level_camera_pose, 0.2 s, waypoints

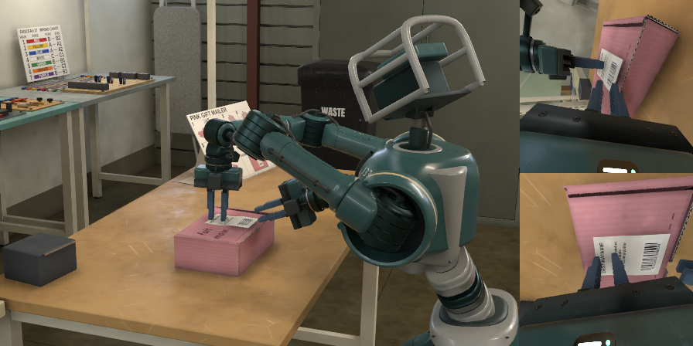R -99 568 1762, -3 100 0, 98 3 -17, 20. L 11 548 1715, -87 38 32, 36 92 -13, 14. Base. Camera 660, 0 25 97, 100 -1 0
R475642690497600500598503483020 L503637679413538532536592487014 B500500500

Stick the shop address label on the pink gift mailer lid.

R475644690498600499599502483020 L500635669419550530547587483022
